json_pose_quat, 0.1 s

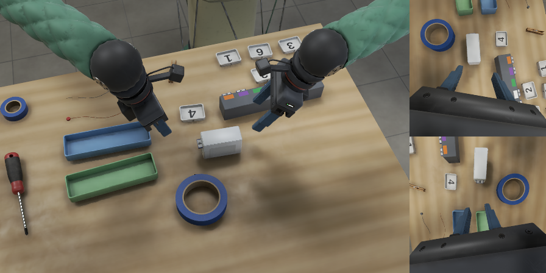R 747 -326 964, -4 29 -96, 96 26 4, 32. L 742 -113 939, -7 -49 -87, -96 26 -7, 66. Camera 1322 -334 1779, -54 9 -84, 19 98 -1
{"right": {"position": [0.747, -0.326, 0.964], "rotation": [0.104, -0.598, -0.788, -0.105], "gripper": 0.032}, "left": {"position": [0.742, -0.113, 0.939], "rotation": [0.182, 0.579, -0.774, 0.181], "gripper": 0.066}}

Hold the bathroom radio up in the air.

{"right": {"position": [0.748, -0.306, 0.951], "rotation": [0.114, -0.651, -0.741, -0.116]}, "left": {"position": [0.744, -0.130, 0.922], "rotation": [0.199, 0.631, -0.723, 0.197]}}
